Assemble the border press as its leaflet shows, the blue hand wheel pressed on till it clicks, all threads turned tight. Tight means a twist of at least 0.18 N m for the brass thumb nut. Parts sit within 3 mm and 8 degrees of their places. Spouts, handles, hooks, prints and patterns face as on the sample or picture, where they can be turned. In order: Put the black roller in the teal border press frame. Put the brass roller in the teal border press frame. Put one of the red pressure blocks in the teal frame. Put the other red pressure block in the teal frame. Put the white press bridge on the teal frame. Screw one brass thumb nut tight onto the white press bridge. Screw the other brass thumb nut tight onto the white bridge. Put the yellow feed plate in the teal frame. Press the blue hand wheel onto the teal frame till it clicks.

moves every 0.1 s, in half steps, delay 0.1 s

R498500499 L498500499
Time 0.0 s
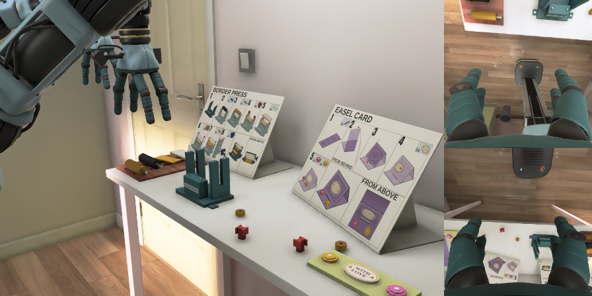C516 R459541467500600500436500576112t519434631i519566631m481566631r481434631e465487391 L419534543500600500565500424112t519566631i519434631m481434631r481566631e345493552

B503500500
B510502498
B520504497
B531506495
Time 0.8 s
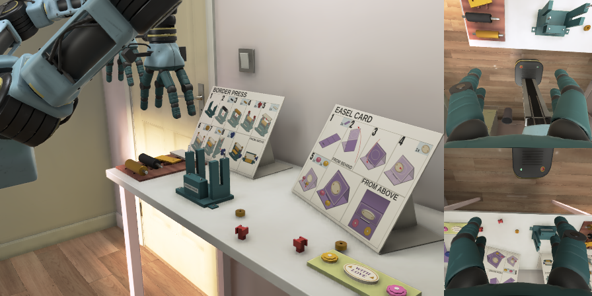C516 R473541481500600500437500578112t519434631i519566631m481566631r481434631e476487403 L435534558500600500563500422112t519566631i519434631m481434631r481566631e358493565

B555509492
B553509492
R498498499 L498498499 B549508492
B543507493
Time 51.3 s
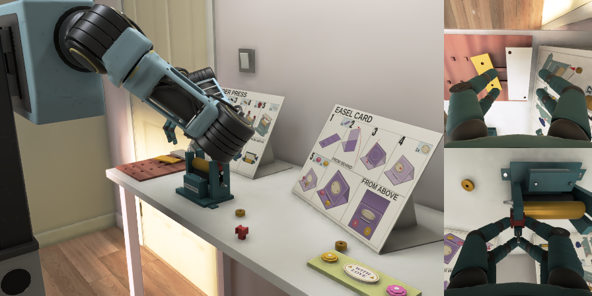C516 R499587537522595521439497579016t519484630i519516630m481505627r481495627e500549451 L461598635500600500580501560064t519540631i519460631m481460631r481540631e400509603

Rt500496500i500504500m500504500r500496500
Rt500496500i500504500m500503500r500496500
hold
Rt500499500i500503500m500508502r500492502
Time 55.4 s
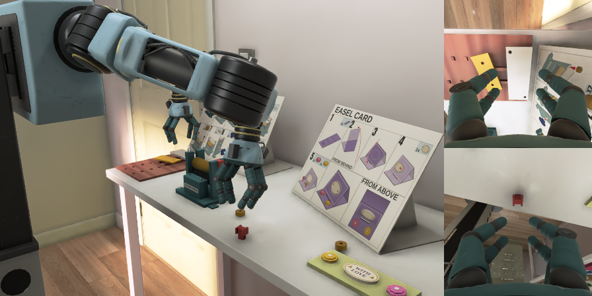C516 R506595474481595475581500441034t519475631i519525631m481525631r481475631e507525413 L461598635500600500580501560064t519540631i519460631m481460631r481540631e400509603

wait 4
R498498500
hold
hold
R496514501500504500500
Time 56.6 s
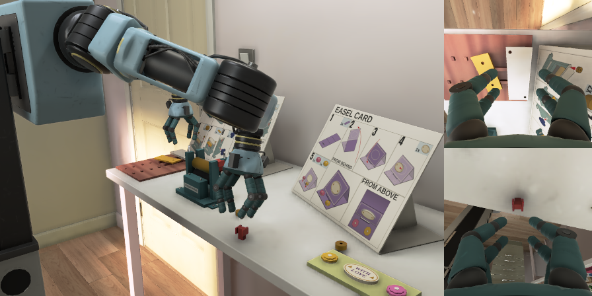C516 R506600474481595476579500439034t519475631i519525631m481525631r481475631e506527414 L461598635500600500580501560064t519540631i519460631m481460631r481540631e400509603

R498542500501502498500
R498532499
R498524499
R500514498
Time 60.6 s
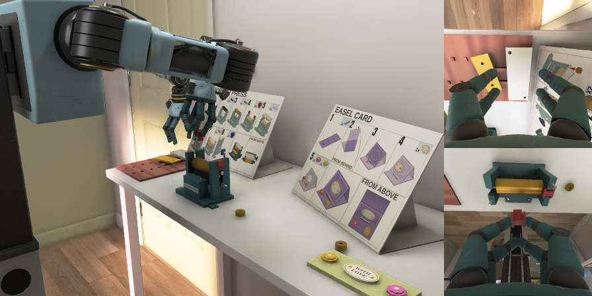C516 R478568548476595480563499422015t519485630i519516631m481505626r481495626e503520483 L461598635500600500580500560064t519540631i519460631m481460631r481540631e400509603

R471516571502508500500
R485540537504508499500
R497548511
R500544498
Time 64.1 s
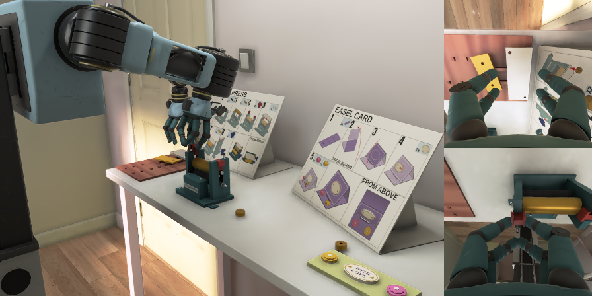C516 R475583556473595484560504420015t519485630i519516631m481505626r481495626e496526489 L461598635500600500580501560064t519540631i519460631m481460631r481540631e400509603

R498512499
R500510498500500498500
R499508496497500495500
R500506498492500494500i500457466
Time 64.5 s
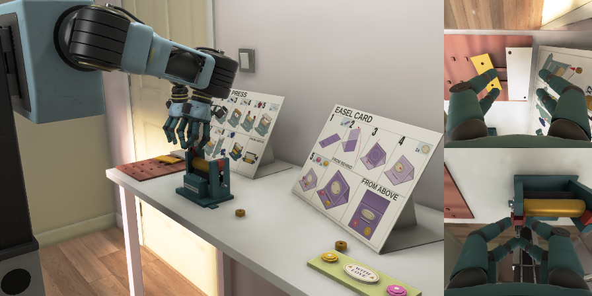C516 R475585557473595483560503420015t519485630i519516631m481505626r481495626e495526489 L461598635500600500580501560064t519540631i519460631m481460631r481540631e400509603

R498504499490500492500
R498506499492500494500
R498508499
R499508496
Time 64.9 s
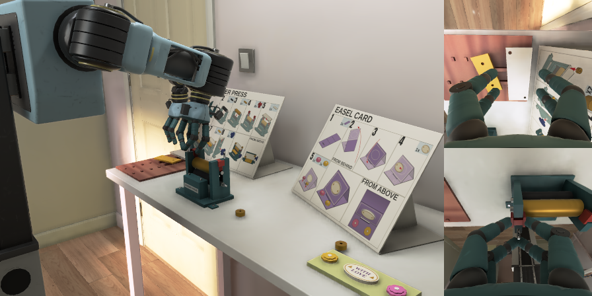C516 R474586557477595479560497420015t519485630i519516631m481505626r481495626e492526492 L461598635500600500580501560064t519540631i519460631m481460631r481540631e400509603

hold
hold
hold
hold
Rt500514495i500475487m500484491r500516491
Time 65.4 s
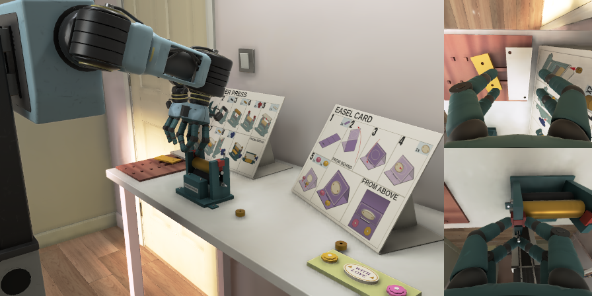C516 R474587557477595479560497420015t519485630i519516631m481505626r481495626e492526492 L461598635500600500580501560064t519540631i519460631m481460631r481540631e400509603

Rt499500500i500499500m500501500r500501500
Rt500498500i500502500m500502500r500498500
Rt500496500i500504500m500504500r500496500
Rt501494500i500505500m500509501r500491501
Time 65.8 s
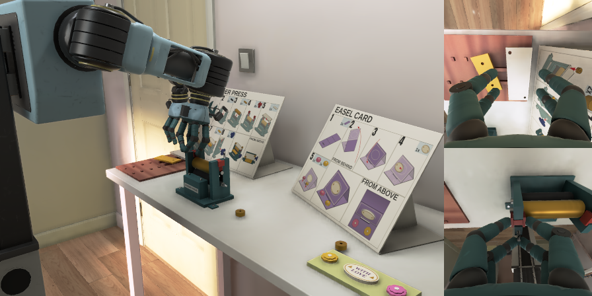C516 R474587557477595479560497420021t518482630i519519631m481508627r481492627e492526492 L461598635500600500580501560064t519540631i519460631m481460631r481540631e400509603

Rt500494500i500505500m500511503r500488503
Rt500497500i500503500m500511503r500489503
Rm500508503r500492503
Rt500500501m500506502r500495502
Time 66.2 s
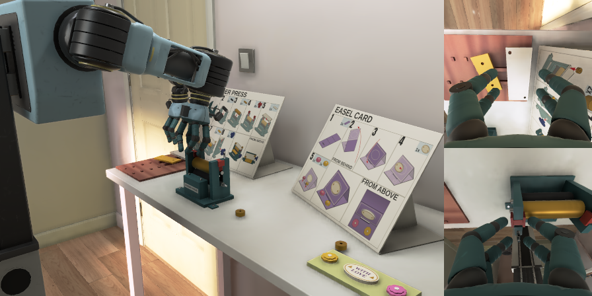C516 R474587557477595479560497420030t518477630i519523631m481519630r481481630e492526492 L461598635500600500580501560064t519540631i519460631m481460631r481540631e400509603

Rr500496501
hold
hold
R500482498 L499512496
R500464498t500497500i500503500m500504500r500497500 L499528496
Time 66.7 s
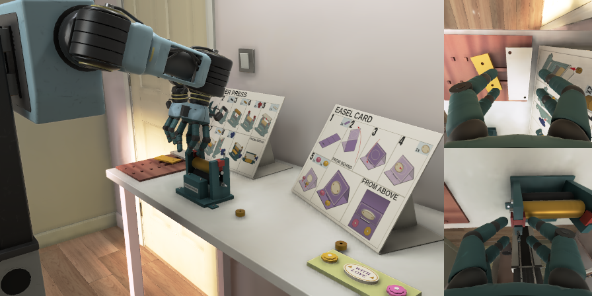C516 R474587557477595479560497420030t518477631i519523631m481522631r481477631e492526492 L461599635500600500580501560064t519540631i519460631m481460631r481540631e400509603

R500442498502496500500r500497500 L499546496
R500428494504488499500 L499554496
R502418477506476500500 L499548496
R507422455510466499500 L500540498
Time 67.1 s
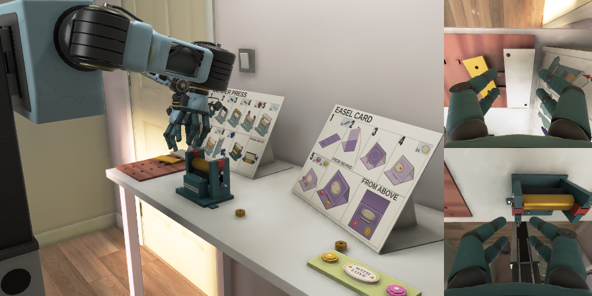C516 R475576556479596479565498424036t518474631i519526631m481526631r481474631e495521491 L461607635499600499580501560064t519540631i519460631m481460631r481540631e403514601

R515456422510458499500 L499530496
R521494396512454499500 L499524496
R527524378510454499500
R527538371510452499500 L499506496t500494500i500506500m500506500r500494500
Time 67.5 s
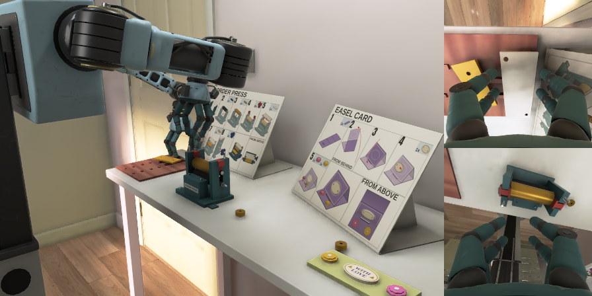C516 R478572542485597482581502442036t518474631i519526631m481526631r481474631e506521477 L461612635499600499580501560064t519540631i519460631m481460631r481540631e405518600

R530544373510452498500 Lt500488500i500512500m500512500r500488500
R535546376508452498500 Lt500488500i500512500m500512500r500488500
R547548383508452498500 Lt500493499i500512499m500512499r500488499
R562552394505452497500 Lt500482495i500530491m500529491r500471492
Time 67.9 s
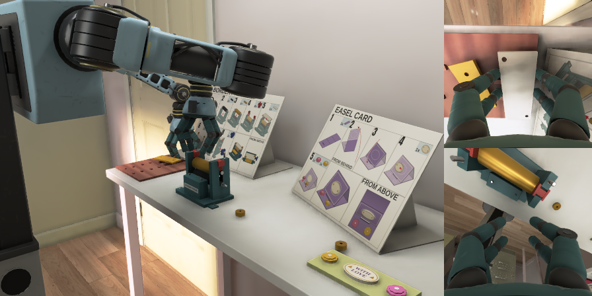C516 R483578524490598484593503463036t518474631i519526631m481526631r481474631e512523463 L461612635500600500580501560050t519533631i519466631m481466631r481533631e405518600

R576556409505452497500 Lt500470489i500546479m500545479r500456480
R588558424505452497500 Lt500469488i500548477m500547477r500454478
R594556439505454497500 Li500547477
R591554450505456495500 Lt500470489
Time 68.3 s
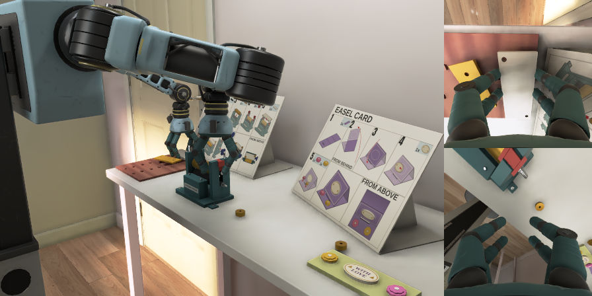C516 R498589509497599486600502494036t518474631i519526631m481526631r481474631e514523442 L461612635499600500580501560047t519531630i519468631m481468631r481532631e405518600

R575550461503466495500
R555548472501474496500
R531542484
R514536490
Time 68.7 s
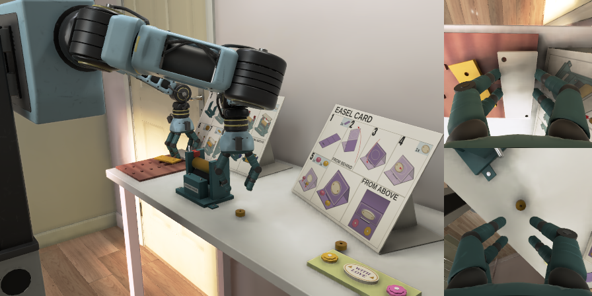C516 R509596504501599487600501510036t518474631i519526631m481526631r481474631e514523437 L461612635499600500580501560047t519531630i519468631m481468631r481532631e405518600

R505524495
hold
R498504499502500500500
hold
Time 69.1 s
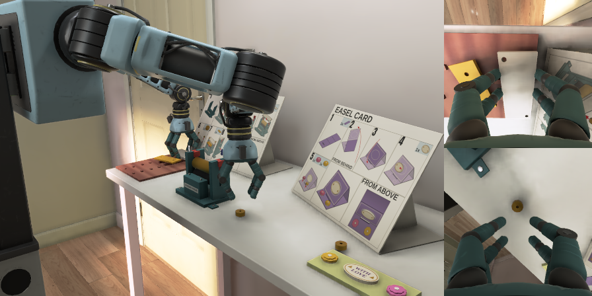C516 R510600503501599487599500511036t518474631i519526631m481526631r481474631e514524436 L461612635499600500580501560047t519531630i519468631m481468631r481532631e405518600

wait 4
R498498500
hold
hold
hold
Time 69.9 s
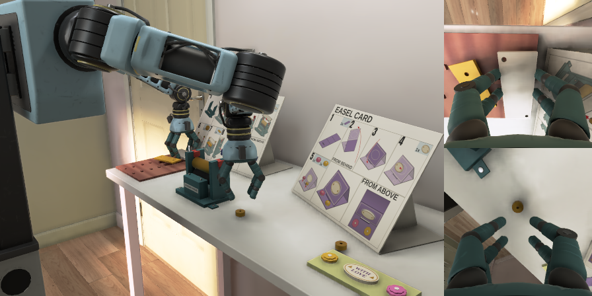C516 R510600504501599488599500511036t518474631i519526631m481526631r481474631e514525436 L461612635499600500580501560047t519531630i519468631m481468631r481532631e405518600

L499480496
L499458496
L500432498
L500416494
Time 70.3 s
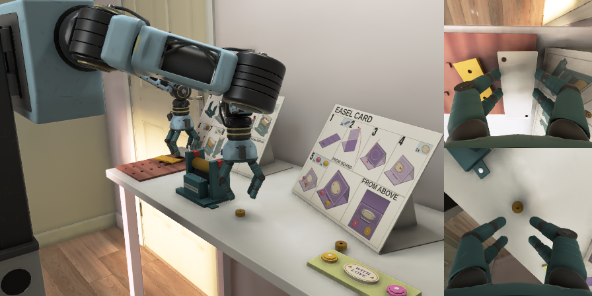C516 R510601504501599488599500511036t518474631i519526631m481526631r481474631e514525436 L462607635500600500580500560047t519531630i519468631m481468631r481532631e403514601

L521416470
L545426441
L569442415
L582452401
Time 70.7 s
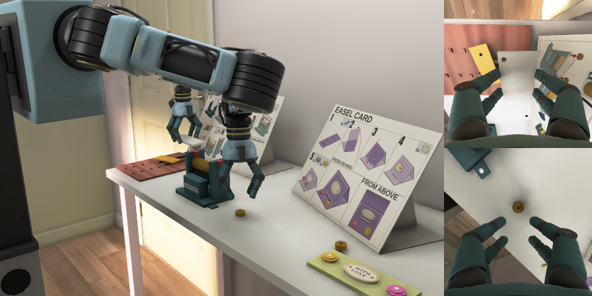C516 R509600504501599488599500511036t518474631i519526631m481526631r481474631e514525436 L468595628500600500580500560047t519531630i519468631m481468631r481532631e403507602

L584456392e560476475
L581458387e560474468
L569458382
L558460376
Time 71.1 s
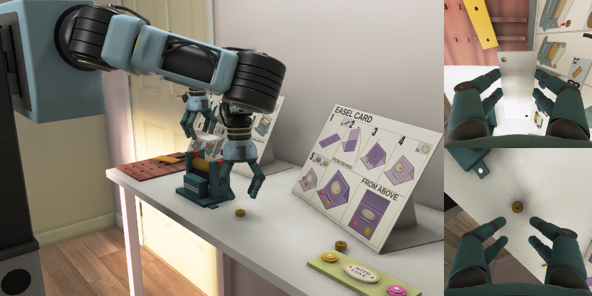C516 R510601504501599488599500511036t518474631i519526631m481526631r481474631e514525436 L482588609499600500580500560047t519531630i519468631m481468631r481532631e412502598

L544460371
L530462367
L515462362
L505464363
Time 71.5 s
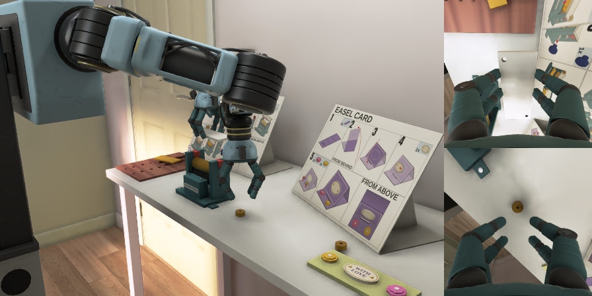C516 R510601503501599488599500511036t518474631i519526631m481526631r481474631e514525436 L488582588500600501580500560047t519531630i519468631m481468631r481532631e417497594

L496464361
L492466364
L491468374
L491474389e531476467
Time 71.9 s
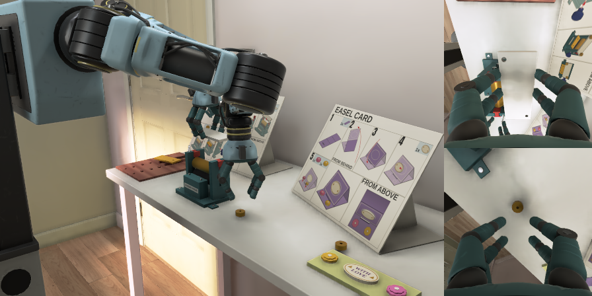C516 R510601503501599488599500511036t518474631i519526631m481526631r481474631e514525436 L488576565500600501580500560047t519531630i519468631m481468631r481532631e421492590

L493486415
L493502440
L496516466
L496522483
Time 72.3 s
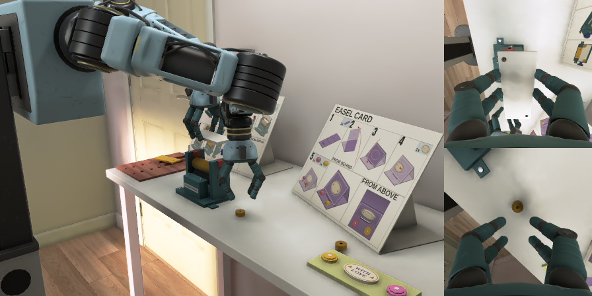C516 R510601503501599488599500511036t518474631i519526631m481526631r481474631e514525436 L487576553499600500580500560047t519531630i519468631m481468631r481532631e425490586

L497518495
hold
R498498500
hold
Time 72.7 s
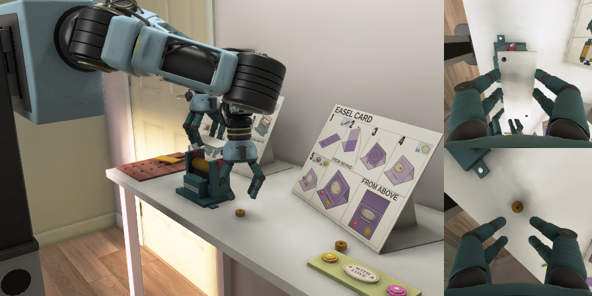C516 R510601503501599488599500511036t518474631i519526631m481526631r481474631e514525436 L487578552499600500580501560047t519531630i519468631m481468631r481532631e426491585

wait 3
L496500501
L497500503
hold
L496498501
hold
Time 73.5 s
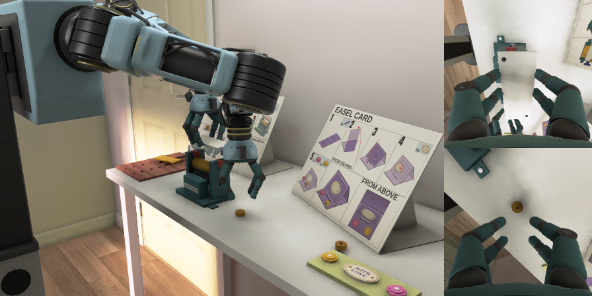C516 R510600504501599488599500511036t518474631i519526631m481526631r481474631e514525437 L487579553499600500580501560047t519531630i519468631m481468631r481532631e426491586

hold
hold
Lt500471490i500547476r500455478
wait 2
L496500499
L493502496
L490504494
L487504491
L485504491500502500500
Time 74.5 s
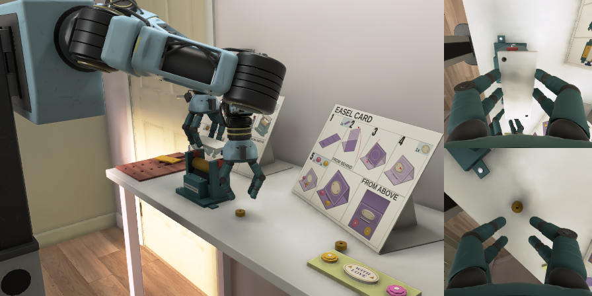C516 R510600504501599488599500511036t518474631i519526631m481526631r481474631e514525437 L486579552499600500580500560047t519531630i519468631m481468631r481532631e426491586

L485504491
L488506495
L493510496
L496512499
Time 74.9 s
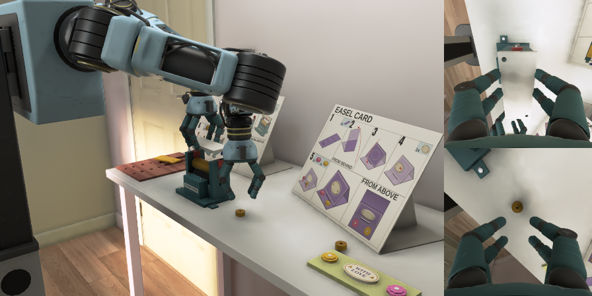C516 R510600504501599488599500511036t518474631i519526631m481526631r481474631e514525437 L485580551499600500581500559047t519531630i519468631m481468631r481532631e425491586

L496512499
L496512499
L496512499
L498514499
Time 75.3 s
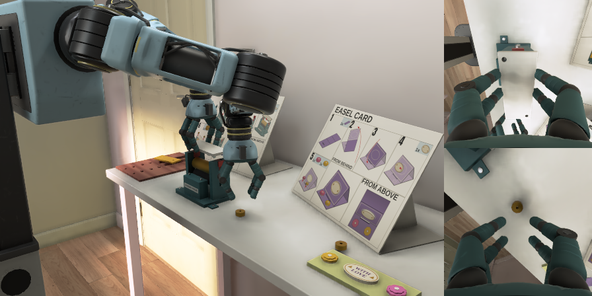C516 R510601504501599488599500511036t518474631i519526631m481526631r481474631e514525437 L484582551499600500581501559047t519531630i519468631m481468631r481532631e426492586

L498514500
L498512500500500498500
L498512500
L498508500
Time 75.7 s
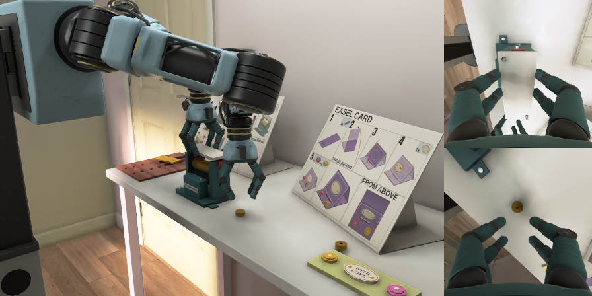C516 R510600504501599488599500511036t518474631i519526631m481526631r481474631e514525437 L484585551499600500581501559047t519531630i519468631m481468631r481532631e426494585

hold
hold
L496500499
hold
hold
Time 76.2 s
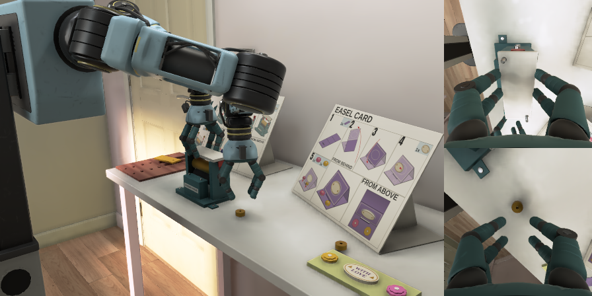C516 R510600504501599488599500511036t518474631i519526631m481526631r481474631e514525437 L484586551500600500581500559047t519531630i519468631m481468631r481532631e427494586

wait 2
Lt500485496i500526492m500526492r500475492
Lt500500501i500500501m500501500r500501500
Lt500502500i500498500m500498500r500502500
Lt500503500i500496500m500496500r500503500
Lt500506500i500494500m500494500r500505500
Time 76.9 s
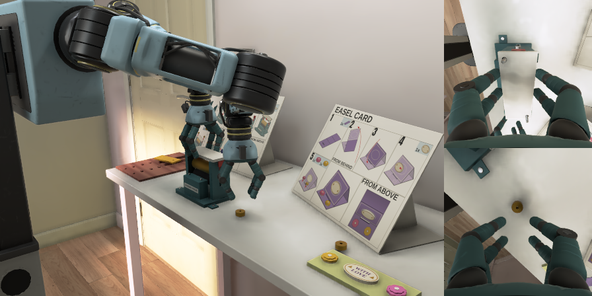C516 R510600504501599488599500511036t518474631i519526631m481526631r481474631e514525437 L484586551500600500581500559052t519534631i519465631m481466631r481534631e427494586

Lt500506500m500494500r500506500
Lt500504500i500497500m500496500r500504500
Lm500499500
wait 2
R496514499 L498482500
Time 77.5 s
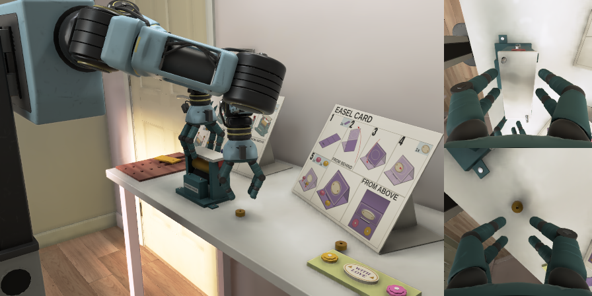C516 R510600504501599488599500511036t518474631i519526631m481526631r481474631e514525437 L484586550500600500581500559063t519540631i519461631m481461631r481539631e427494586

R496530501 L498464500500502500500t500506500i500494499m500494500r500506500
R496546501 L497440503498508500500t500517500i500483499m500482500r500518500
R496552499 L492430508499518502500t500520501i500478500m500478500r500522500
R496548499 L473450540497532503500t500516500
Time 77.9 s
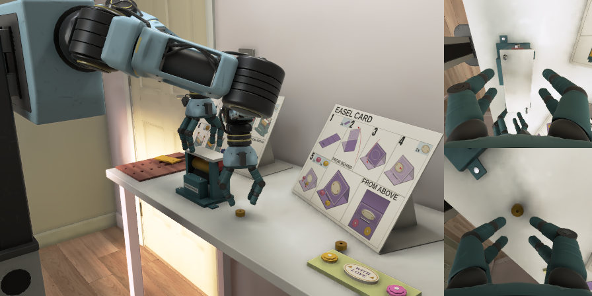C516 R510606504501599488599500511036t518474631i519526631m481526631r481474631e513526438 L484580551500600499582500557083t519551631i519451631m481451631r481549631e425492586

R496540499 L452478572495544503500
R498532500 L435506601493554504500r500504500
R496524501 L427518613493558504500m500498500
R498516500 L426522616493560504500e416518552
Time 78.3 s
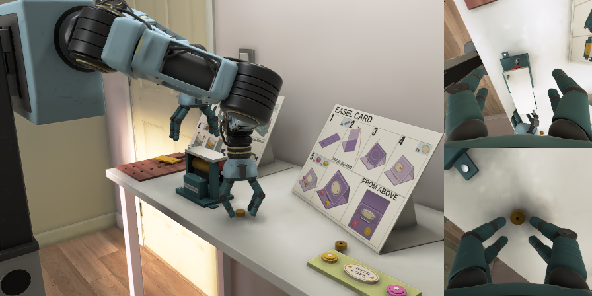C516 R510613504501599488599500511036t518474631i519526631m481526631r481474631e512530439 L475577565497600496595504531108t519562631i519438631m481438631r481563631e413491596

Rt500507500i500494500m500494500r500506500 L425524614491560504500e420516543
Rt500513500i500488500m500488500r500512500 L425524612490560502500
Rt500513500i500488500m500488500r500512500 L427524613490560502500
Rt500504498i500494498m500494498r500506498 L425524614492562500500
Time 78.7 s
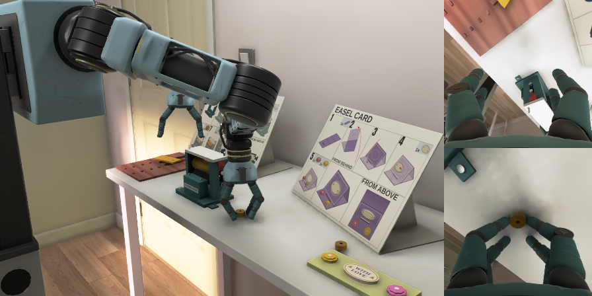C516 R510614504501599488599500511022t518482632i519520631m481519631r481481631e512530439 L465580582494600492600506501108t519562631i519437631m481437631r481563631e402493602

Rt500514493i500477490m500480491r500520491 L426524616492562500500
Rt500524486i500462477m500468479r500532480 L425524614490562501500
Rt500528484i500458472m500466476r500533476 L427524611490560501500
Ri500457469r500527479 L433528603489556499500
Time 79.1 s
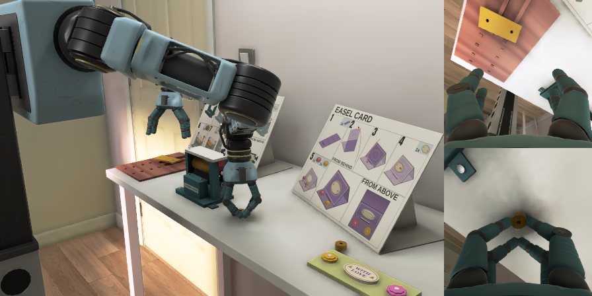C516 R509614504501599488599500511018t518485630i519519631m481505626r481495626e512530439 L453585601491599489594505466108t519562631i519437631m481437631r481563631e389498606

Rt500528485i500455468m500471479r500528479 L440532591489552499500
L460542562491542498500
L479550530496530499500
L494550508e523518500
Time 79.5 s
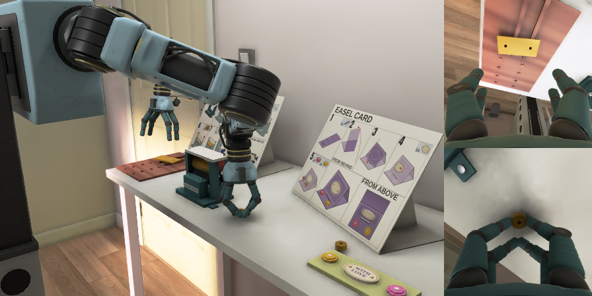C516 R509614504501599488599500511017t518485629i519519631m481505626r481495626e512530439 L444591615488598485580500441108t519562631i519437631m481437631r481563631e383502607

L500542498
L500526498
hold
R498498499
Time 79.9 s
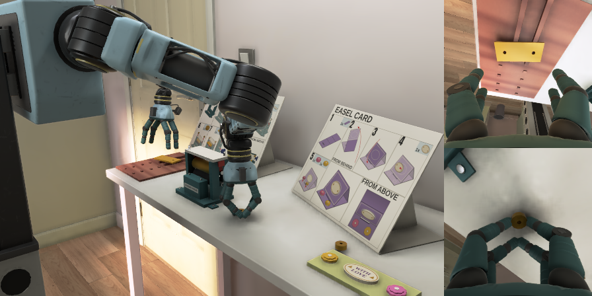C516 R510614504501599488599500511017t518485629i519519631m481505626r481495626e512530439 L443597616488598485578501437108t519562631i519437631m481437631r481563631e386505607

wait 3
L499498496
L501498496
Ri500455467m500471478
hold
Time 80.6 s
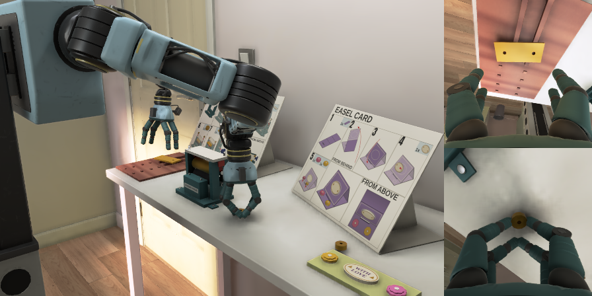C516 R509614504501599488599500511017t518485629i519519631m481505626r481495626e512530439 L444598616488598486578501437108t519562631i519437631m481437631r481563631e386505607

L499498496
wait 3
R498482499
R500462498
R500438498500494500500
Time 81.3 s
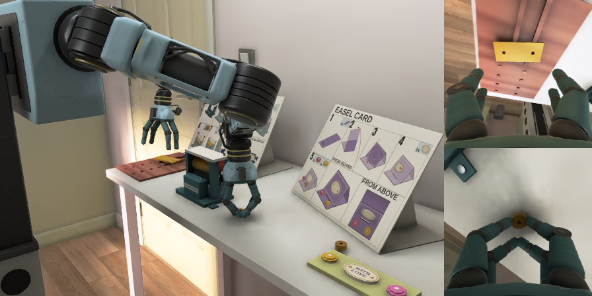C516 R509613504501599488599500511017t518485629i519519631m481505626r481495626e512529439 L444598616488598486578501437108t519562631i519437631m481437631r481563631e386505607

R500420498500486500500
R498400507502464500500
R494388518502442501500
R489394546502424501500
